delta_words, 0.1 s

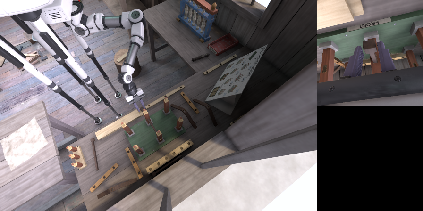R -165 846 391, 30 84 -46, 85 -1 53, 29. Base. Camera 956, -6 90 43, 100 6 0

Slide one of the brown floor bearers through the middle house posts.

R right 0 close 29 B500500500
